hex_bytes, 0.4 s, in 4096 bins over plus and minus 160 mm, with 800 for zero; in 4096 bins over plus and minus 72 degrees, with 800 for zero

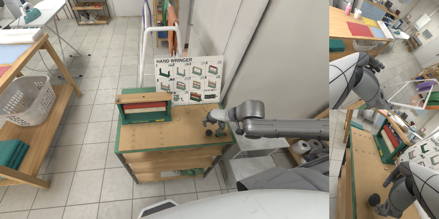R 240 650 390, 0 100 0, -82 0 57, 30, tips 13 19 134, 17 83 135, 6 47 80, -11 43 72. L -385 110 367, 48 39 78, 86 -37 -34, 104, tips 9 10 133, 25 -112 135, 6 -113 135, -11 -113 131. Base. Head -17 52. Camera 754, 0 79 62, 100 0 0

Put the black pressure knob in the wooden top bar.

7DB7EF94E7FE7FE834B74800800800800800800800800800800800800800800800800800800000800800800800800800800800800800800800800800800800800
